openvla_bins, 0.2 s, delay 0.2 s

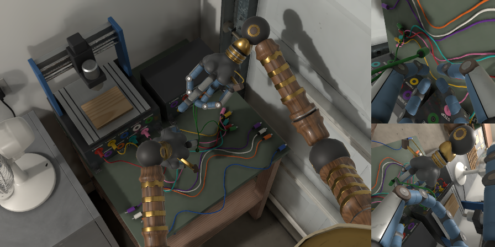R 28 -63 1376, -61 72 33, -73 -67 12, 0, tips 0 -7 164, 129 0 171, 0 8 164, -115 0 177. L -10 75 1559, 32 -5 95, 21 98 -2, 27, tips 0 24 178, 22 -1 178, -1 -22 178, -21 1 177. Base. Camera 2301, -3 -50 -87

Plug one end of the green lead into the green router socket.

128 128 128 128 128 128 0 128 128 128 128 128 128 128 128 128 128 128 128 128 128 128 128 128 128 40 128 128 129 128 128 128 127 127 128 128 128 128 128 128 128
